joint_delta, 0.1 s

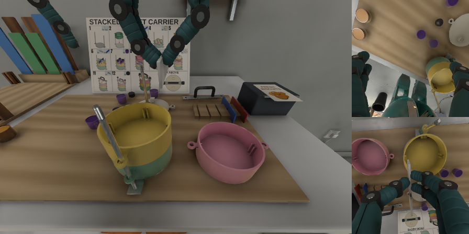R joints 108 39 -78 107 103 -81 2, 366 19 206, 1 7 -100, 2 100 7, 0, tips 0 -9 144, 12 7 146, -12 7 146. L joints 92 78 -70 115 -77 90 -5, 403 248 217, 0 0 -100, 45 -90 0, 126, tips 0 75 145, 12 -74 146, -12 -74 147. Torso joints 482. Base. Head 0 37. Camera 195 0 232, 80 0 -60, 0 -100 0

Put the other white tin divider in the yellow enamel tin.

R530452518494519492552500t500511494i500492496m500491496 L500500500500500500500500t500500500i500500500m500500500 B500500500
